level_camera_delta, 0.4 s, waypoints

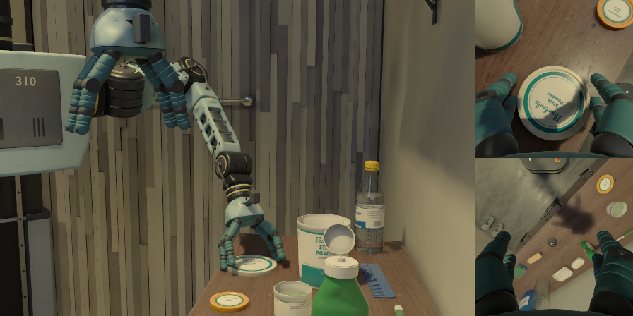R -134 32 599, 0 100 0, 83 0 56, 112, tips 19 -66 131, 19 66 131, -19 66 131, -19 -66 131. L 34 349 985, 20 84 -51, -93 0 -36, 98, tips 19 57 131, 19 -57 131, -19 -62 130, -19 62 130. Camera 372, 0 13 99, 100 0 0

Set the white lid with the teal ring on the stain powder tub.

R500500500 L500500500500500500492t500498501i500505502m500509503r500491503
